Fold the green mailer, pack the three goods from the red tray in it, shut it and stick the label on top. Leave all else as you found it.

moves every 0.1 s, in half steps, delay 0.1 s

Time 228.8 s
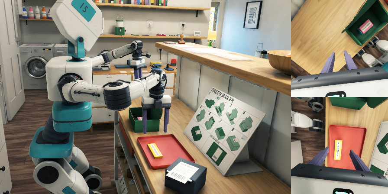C517 R513625519500600501597499522088e476560453 L490603652508600496460500408038e427564693

R507554470
R502518489499498498500
Re498490501
hold
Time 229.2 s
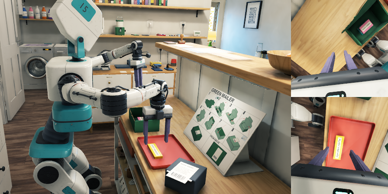C517 R514634513500600500596500526088e474565450 L490603652508600496460500408038e427564693

hold
hold
R500500500500500500466
hold
hold
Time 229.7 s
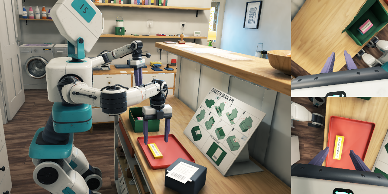C517 R515634513500600500596500526088e474563450 L490603652508600496460500408038e428565693

hold
hold
hold
R500504500
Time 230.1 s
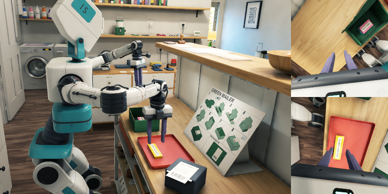C517 R515634513500600500596500526054e474563450 L490603652508600496460500408038e428565693

R497522499
R495542496
R497552495
R499550498
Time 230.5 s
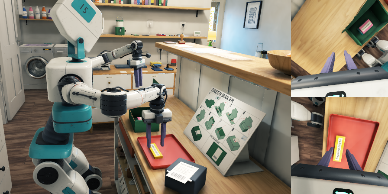C517 R514640513500600500596500526054e474565450 L490603652508600496460500408038e428565693

R500530500
hold
hold
R500498500500500500473
R500500500
